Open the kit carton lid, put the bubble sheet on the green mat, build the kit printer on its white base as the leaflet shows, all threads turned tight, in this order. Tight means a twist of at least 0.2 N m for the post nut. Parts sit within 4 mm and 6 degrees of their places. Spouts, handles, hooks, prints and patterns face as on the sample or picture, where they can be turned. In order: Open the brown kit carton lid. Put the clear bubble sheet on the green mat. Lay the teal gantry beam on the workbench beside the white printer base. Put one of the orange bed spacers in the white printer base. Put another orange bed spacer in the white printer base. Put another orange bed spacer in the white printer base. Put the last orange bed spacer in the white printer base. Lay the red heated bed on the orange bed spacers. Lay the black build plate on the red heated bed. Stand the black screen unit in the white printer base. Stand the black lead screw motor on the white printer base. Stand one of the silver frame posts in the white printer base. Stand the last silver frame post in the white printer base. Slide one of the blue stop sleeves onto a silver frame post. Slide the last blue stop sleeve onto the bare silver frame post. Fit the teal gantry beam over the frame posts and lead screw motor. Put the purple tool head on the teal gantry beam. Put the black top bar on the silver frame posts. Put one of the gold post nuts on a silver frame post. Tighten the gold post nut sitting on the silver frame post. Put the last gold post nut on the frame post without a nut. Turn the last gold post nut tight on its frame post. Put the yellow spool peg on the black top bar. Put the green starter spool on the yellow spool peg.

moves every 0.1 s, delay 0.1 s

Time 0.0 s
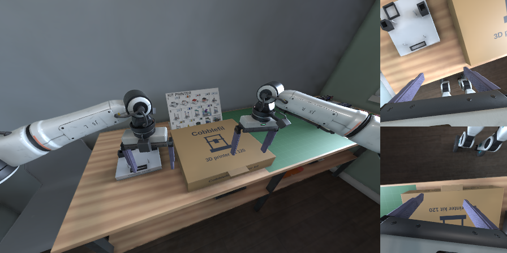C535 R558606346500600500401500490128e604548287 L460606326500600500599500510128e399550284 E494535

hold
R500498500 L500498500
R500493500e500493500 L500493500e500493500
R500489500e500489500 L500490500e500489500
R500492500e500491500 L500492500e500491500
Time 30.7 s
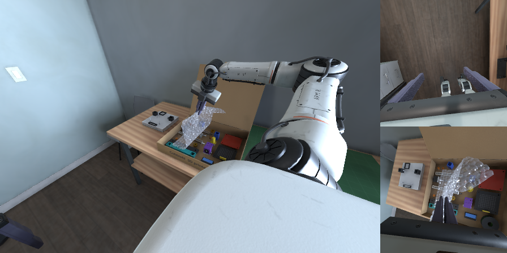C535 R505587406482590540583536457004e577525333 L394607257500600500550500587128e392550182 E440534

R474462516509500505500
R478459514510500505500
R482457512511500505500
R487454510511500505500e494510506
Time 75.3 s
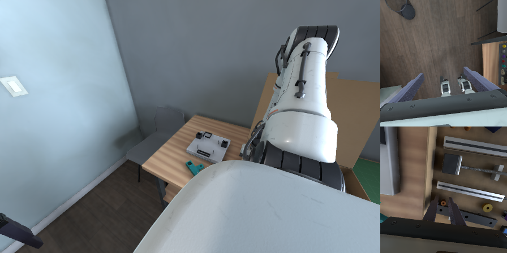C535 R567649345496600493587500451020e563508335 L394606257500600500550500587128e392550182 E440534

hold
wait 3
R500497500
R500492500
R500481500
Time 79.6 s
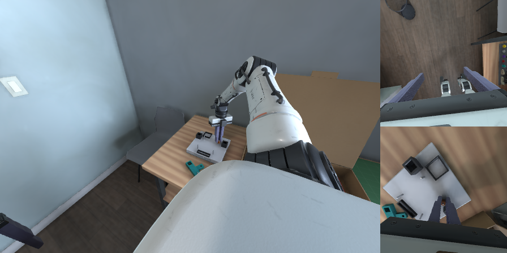C535 R540639403502600492596501528014e545526350 L394607257500600500550500587128e392550182 E440534

R500506500e501505501
R500506500e500504501
R500504500e500502500
Re500501500
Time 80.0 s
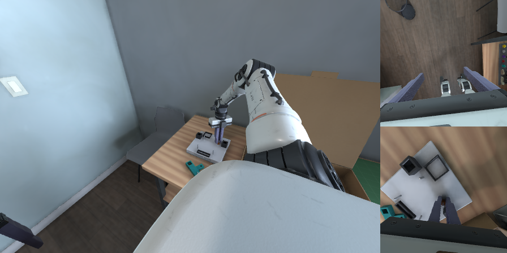C535 R540642403502600492596500528014e545528350 L394607257500600500550500587128e392550183 E440534

hold
hold
R500501500500500500510
R500500500
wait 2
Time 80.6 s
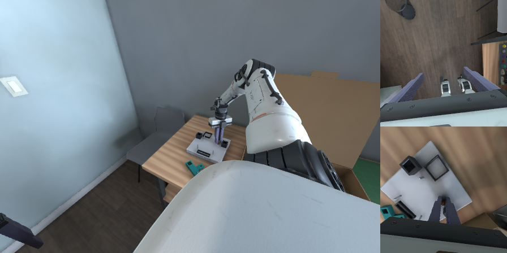C535 R540641403502600492596500528024e545528350 L394607257500600500550500587128e392550182 E440534

hold
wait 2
R500497500
R500492500
R500482500
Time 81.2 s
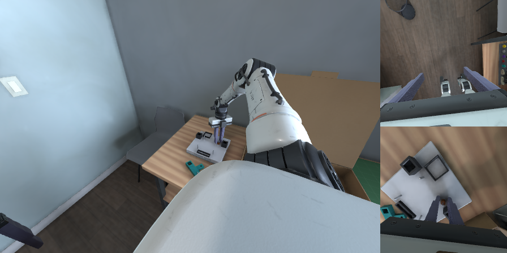C535 R540640403502600492596500528024e545526350 L394607257500600500550500587128e392550182 E440534

R501472500500500500506
R508470497501501500500
R518475493501502499500
R531482490501503499500
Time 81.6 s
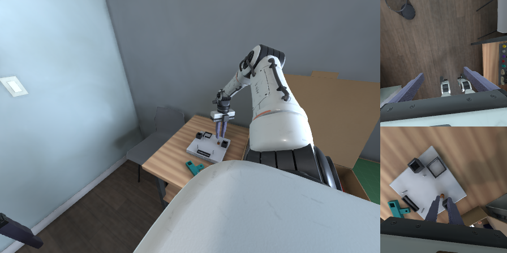C535 R543629402502600493596500527025e546519347 L394607257500600500550500587128e392550182 E440534

R540488487501504500500
R544493485501505500500
R546496485501506500500
R546500485501506500500
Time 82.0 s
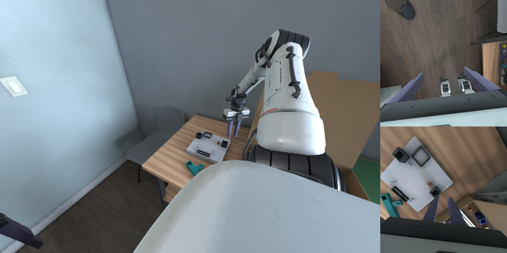C535 R560624396501600495598500520030e553511341 L394607257500600500550500587128e392550183 E440534

R546503485501505500500
R546507485501505499500
R545511485502506499500
R543516486502506500500
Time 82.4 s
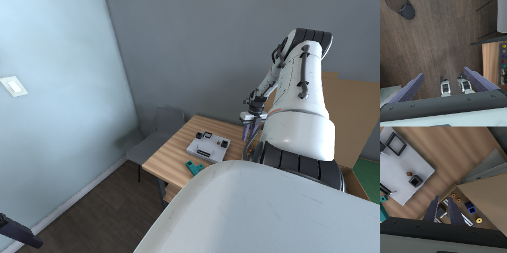C535 R583627389500600498599500510030e564511336 L394607257500600500550500587128e392550182 E440534

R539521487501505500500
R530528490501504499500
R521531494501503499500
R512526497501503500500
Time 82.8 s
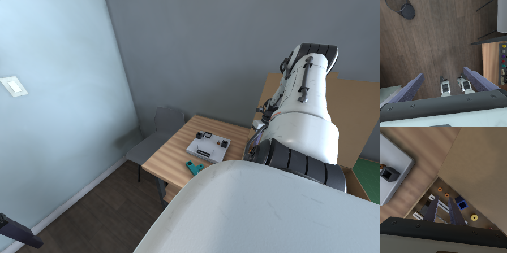C535 R596637384500600499600500504030e569517336 L394607257500600500550500587128e392550182 E440534

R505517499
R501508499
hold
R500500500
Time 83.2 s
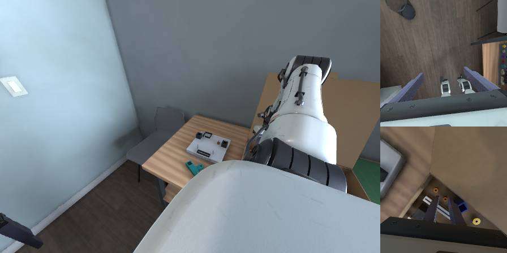C535 R598643384500600500600500502030e571523338 L394607257500600500550500587128e392550182 E440534

hold
hold
R500497500501502499500
R501492501503504498500
R501486501505507497500
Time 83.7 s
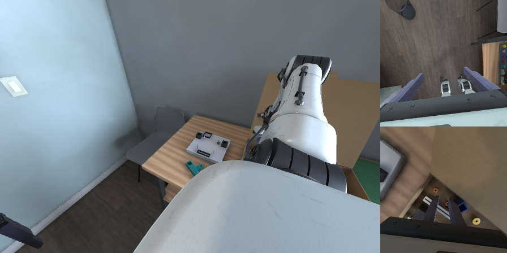C535 R598643384500600501600500501030e570522338 L394607257500600500550500587128e392550182 E440534

R501483501507510497500
R502482500509512497500
R503482498510512497500
R504485495509512497500
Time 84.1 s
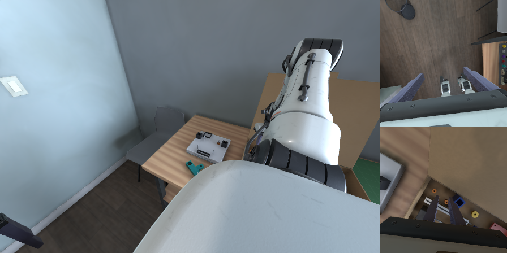C535 R599635384507599513599495484030e568510333 L394607257500600500550500587128e392550182 E440534

R505489492509512498500
R505497490510512498500
R505505490510512498500
R505511492510511499500
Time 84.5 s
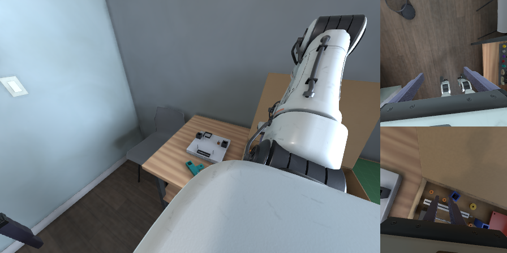C535 R600631381513596524594495467030e568505330 L394607257500600500550500587128e392550183 E440534

R503515496509510499500
R501514499507508499500
R501509500504505499500
R500504500502502500500
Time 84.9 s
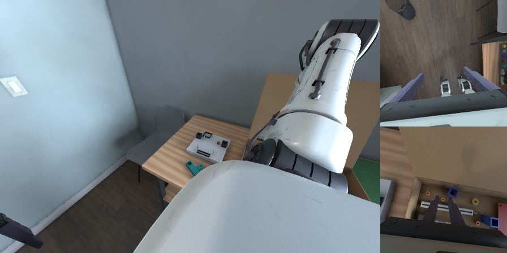C535 R602637379519592534588499453030e572507328 L394607257500600500550500587128e392550182 E440534

hold
R500500500
hold
R500501500
R500505500
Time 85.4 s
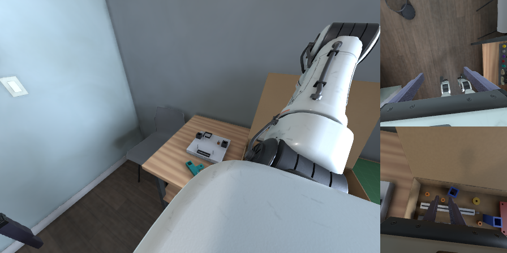C535 R602638379520591536587500451030e574508328 L394607257500600500550500587128e392550182 E440534

R500510501
R500516501
R500520500
R500518500
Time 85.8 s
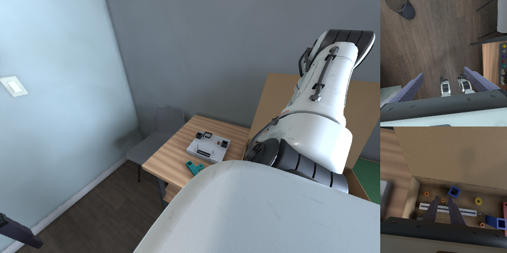C535 R602644379520591535587500451030e575514330 L394607257500600500550500587128e392550182 E440534

R500513500
R500506500
R500501500
hold
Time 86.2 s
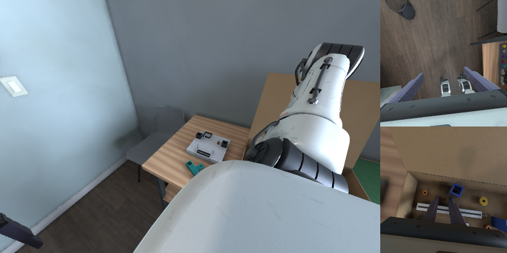C535 R602648379520591536587500451030e576516331 L394607257500600500550500587128e392550182 E440534

R500500500500500500477
hold
hold
hold
hold
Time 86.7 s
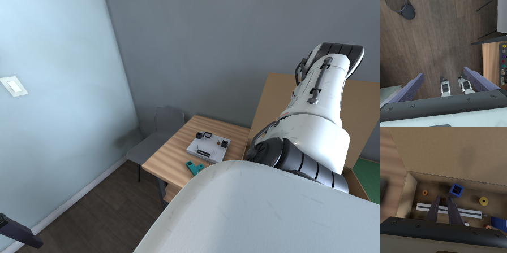C535 R602648379520591536587500451015e576517331 L394607257500600500550500587128e392550182 E440534

hold
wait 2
R500497499
R500492499
R500481500
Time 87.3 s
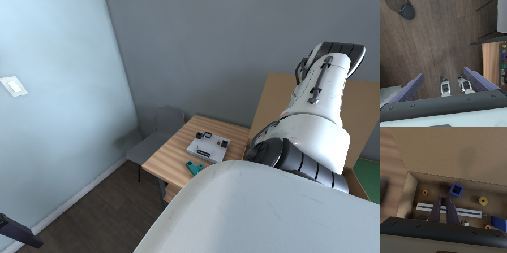C535 R602647379520591536587500451015e576516330 L394607257500600500550500587128e392550182 E440534

R499470501
R495466502499497500500
R488466504498493501500
R475471510498490501500
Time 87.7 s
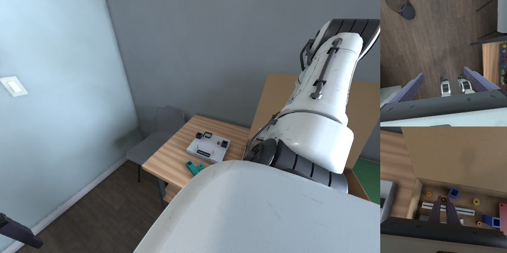C535 R600634380519592536589499454015e573506327 L394607257500600500550500587128e392550183 E440534

R463478515498487501500
R456485518498485501500
R454489519498484501500
R453492520498483501500
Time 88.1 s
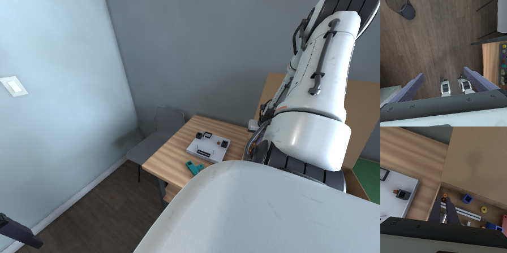C535 R584625386511593535596499473015e564498327 L394607257500600500550500587128e392550182 E440534

R452495520499482501500
R453497519500482501500
R454498519500483501500
R454499519500483501500
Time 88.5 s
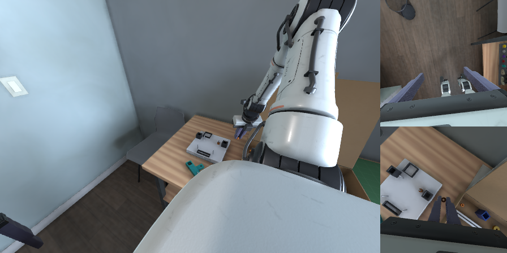C535 R563623395501594535600499500015e557497330 L394607257500600500550500587128e392550182 E440534

R453500519501482502500
R452502519501482502500
R452503519502483501500
R452505519502484501500
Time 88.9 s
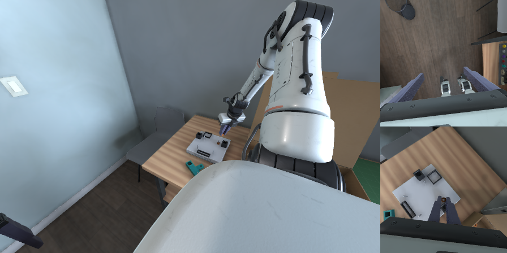C535 R542623404490593535596501527015e553500335 L394606257500600500550500587128e392550183 E440534

R454507519503485501500
R460511517503487501500
R467514514502489501500
R480513508501493501500
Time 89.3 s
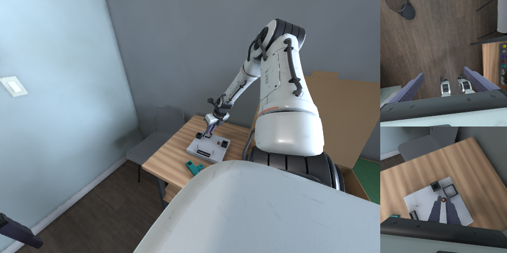C535 R521628412481592534587500549015e547509342 L394607257500600500550500587128e392550182 E440534

R492510503501497501500
R498505501
hold
hold
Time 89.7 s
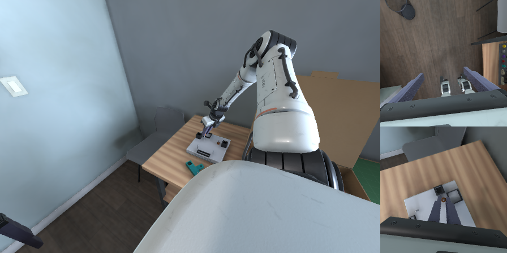C535 R519631413479591535586500552015e547512344 L394607257500600500550500587128e392550182 E440534

hold
R500501500
R499503500500499500500
R499505500
R500505500
R501506500
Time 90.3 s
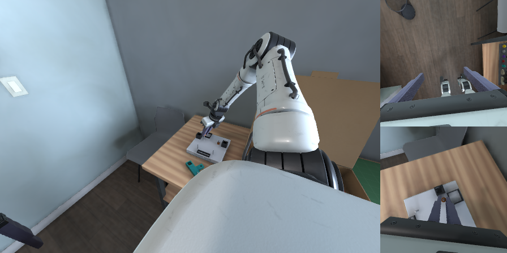C535 R518632413479591534585500552015e548513344 L394607257500600500550500587128e392550182 E440534

R501506500
R500506500
R500505500
R500505500
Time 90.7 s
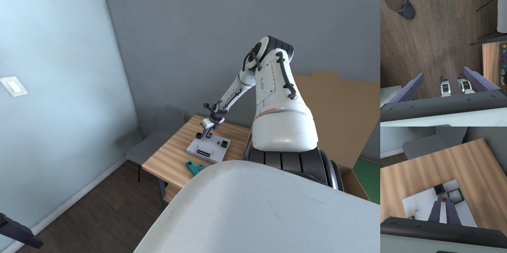C535 R519635413479591534585500552015e548515345 L394607257500600500550500587128e392550182 E440534

R500505500
R500506500
R500506500
R500506500
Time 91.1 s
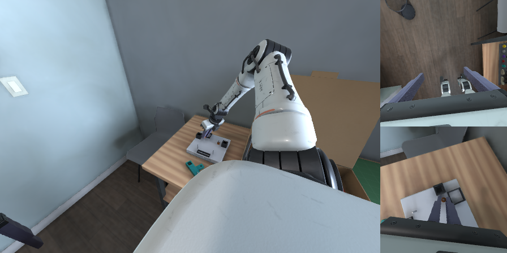C535 R519637413479591534585500552015e548516346 L394607257500600500550500587128e392550182 E440534

R500505500
R500505500
R500505500
R500504500
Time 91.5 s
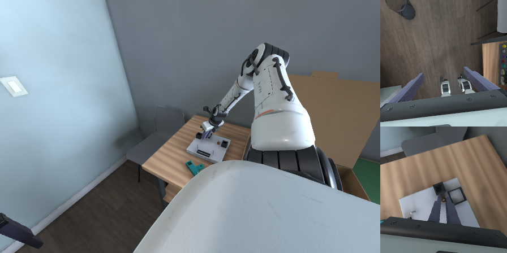C535 R519640413479591534585500552015e548519347 L394607257500600500550500587128e392550182 E440534

R500502500
hold
hold
R500501500500500500510
R500500500500500500509
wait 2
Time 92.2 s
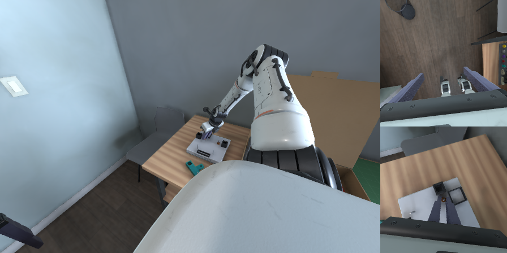C535 R519640413479591535585500552022e548519347 L394607257500600500550500587128e392550182 E440534

hold
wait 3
R500497499
R501492497
R504482494500501500500
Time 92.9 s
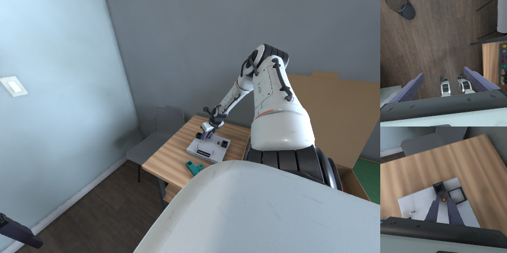C535 R519639413479591535585500552024e548517346 L394607257500600500550500587128e392550182 E440534

R509473491499503500506
R520471490497507500500e503472485
R532475490496510501500e506476485
R542482488495514501500e510481485
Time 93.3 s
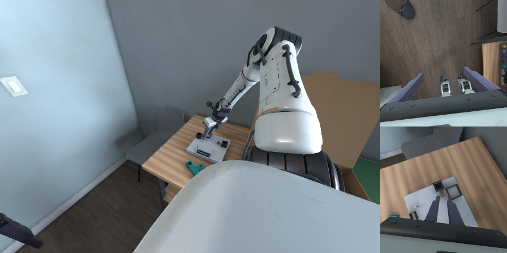C535 R526628409481592534589501545024e550506340 L394607257500600500550500587128e392550183 E440534

R548487486494516500500e512485486
R550491485494517500500
R550493486495517499500
R549495486495518499500
